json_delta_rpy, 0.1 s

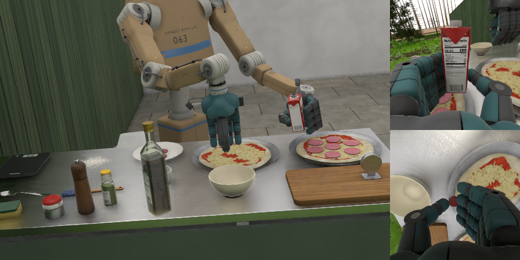R 645 -350 125, 1 7 -100, -68 73 5, 16, tips 0 -27 180, 43 15 184, 14 15 184, -14 15 184, -43 15 184. L 719 -26 115, 52 -85 -7, -85 -51 -14, 41, tips 0 38 180, 43 -29 183, 14 -29 183, -14 -29 183, -43 -29 183. Camera 1755 -1454 741, -71 62 -34, 68 73 -10

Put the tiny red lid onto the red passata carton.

{"right": {"position": {"x": 10.6, "y": 25.5, "z": 15.1}, "rotation": {"roll": 1.2, "pitch": -0.8, "yaw": 4.0}, "grip": 0.01}, "left": {"position": {"x": 0.0, "y": 0.1, "z": 0.0}, "grip": 0.17}}
